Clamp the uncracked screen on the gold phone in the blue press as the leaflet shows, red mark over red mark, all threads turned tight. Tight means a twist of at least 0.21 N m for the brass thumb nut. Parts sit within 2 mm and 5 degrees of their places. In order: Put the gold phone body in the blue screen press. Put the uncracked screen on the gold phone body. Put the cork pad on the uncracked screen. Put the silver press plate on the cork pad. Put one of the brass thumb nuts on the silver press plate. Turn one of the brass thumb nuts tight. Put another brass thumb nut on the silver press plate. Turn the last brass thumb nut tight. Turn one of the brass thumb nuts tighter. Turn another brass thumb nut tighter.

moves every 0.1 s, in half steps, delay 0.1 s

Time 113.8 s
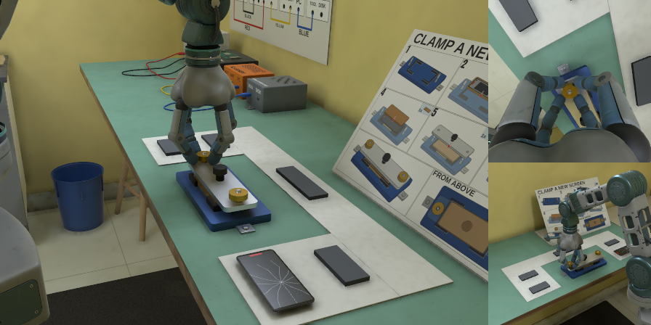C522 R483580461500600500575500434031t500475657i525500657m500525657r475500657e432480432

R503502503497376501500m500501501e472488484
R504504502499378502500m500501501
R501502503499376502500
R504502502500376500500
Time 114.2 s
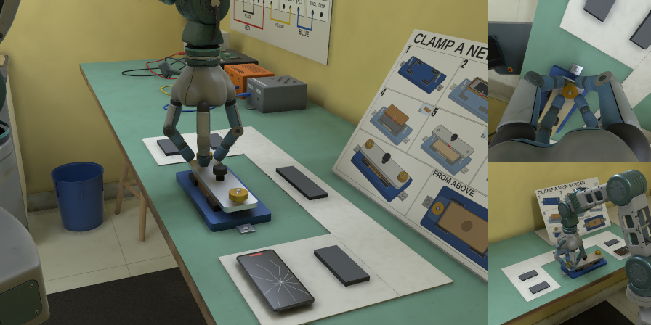C522 R482580461500600500598500517033t500474657i526500657m500526657r474500657e433480432

R503504503500376500500
R503502503500376500500
R504502502497376501500
R504502502497378501500e473488482
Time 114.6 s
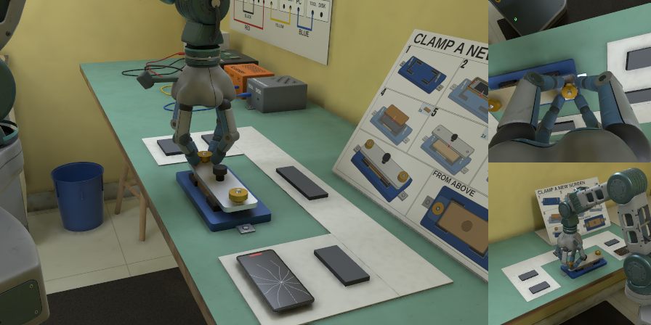C522 R483580461500600500548499588033t500474657i526500657m500526658r474500657e434479431

R503502503500378500500
R501502503500376500500
R504502502500376500500
R504504502499376502500
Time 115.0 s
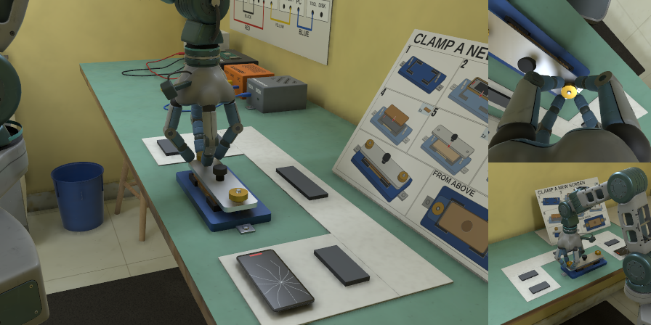C522 R483580461500600500462500592033t500474657i526500657m500526658r474500657e434478431

R503502503500376500500
R503502503500376500500
R503502503500376500500e472486480
R502504501500376500500
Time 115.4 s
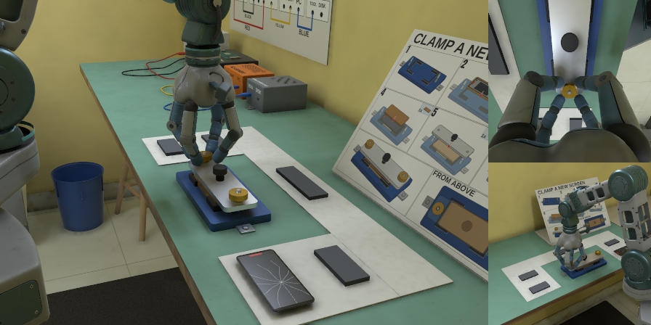C522 R483580461500600500404500528033t500474657i526500657m500526658r474500657e436477430

R501502503500404500500
R504502502498452499500
hold
R503502503500498500500
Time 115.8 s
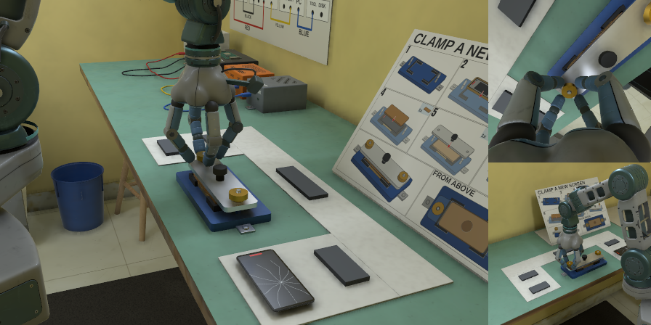C522 R483580461500600500407500463033t500474657i526500657m500526658r474500657e436477430

hold
hold
R503502503500502500500t500504500i495500500m500495500r505500500
R501502503500504500500
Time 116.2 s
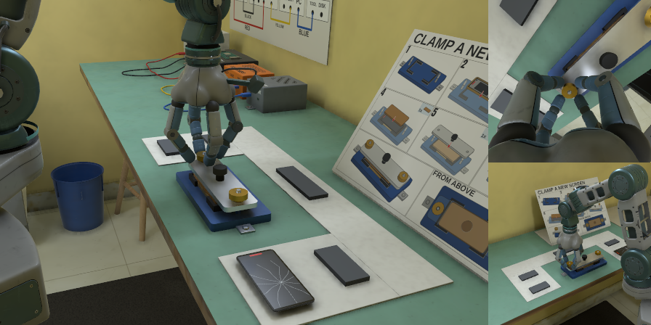C522 R483580461500600500407500462033t500474657i526500657m500526658r474500657e436477430

Rt500504500m500494500
R504504502500510500500t500501500i499500500m500498500r501500500
R504504502500552500500t500504498i493500497m500493497r507500497
R504504502500596500500t500508496i487500494m500488494r512500494
